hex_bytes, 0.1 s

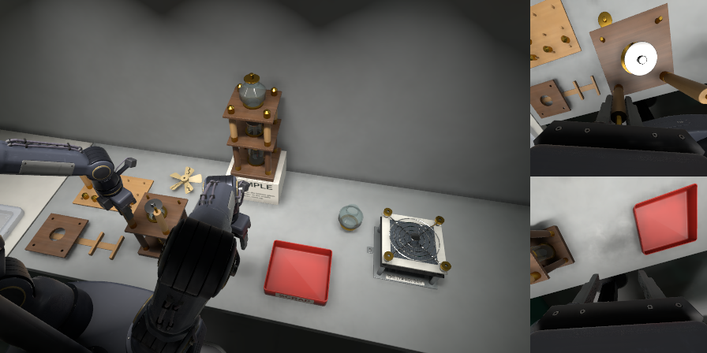R -113 836 477, 0 100 0, 91 0 -41, 70. L -437 851 579, -1 100 0, 83 1 -56, 21. Base. Camera 1887, -2 77 64, 100 2 0

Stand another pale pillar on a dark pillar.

8008008008008008005D37FC7F880B8027F87FFB07800800800
